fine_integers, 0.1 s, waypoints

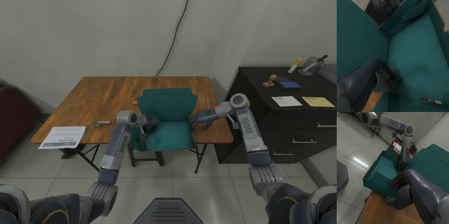R 486 -162 88, 1 18 -98, 4 98 18, 34, tips 15 22 124, 21 71 126, 4 70 125, -13 72 122, -27 74 109. L 527 93 23, 17 10 -98, -54 84 -1, 0, tips 15 -39 124, 21 -51 126, 4 -51 124, -12 -51 121, -28 -49 109. Base. Head 0 48. Camera 111 -1 639, 67 0 -74, 0 -100 0
48571,-16175,8755,589,31228,2815,3358,1480,2206,12423,2132,7145,12575,410,6984,12473,-1264,7222,12156,-2728,7411,10937,52733,9320,2291,-8355,28297,731,0,1497,-3867,12421,2063,-5064,12569,396,-5119,12378,-1196,-5139,12143,-2815,-4869,10901,0,0,0,5,8383

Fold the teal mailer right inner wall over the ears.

48432,-14162,7800,579,31243,2806,3566,1494,2189,12425,2129,7114,12609,406,7261,12547,-1268,7307,12160,-2719,7450,10953,52736,9456,1659,-8327,28429,771,0,1874,-6638,11192,1907,-3075,11681,442,-4764,12229,-1163,-4992,12039,-2846,-4794,10893,-26,26,1,-21,8390
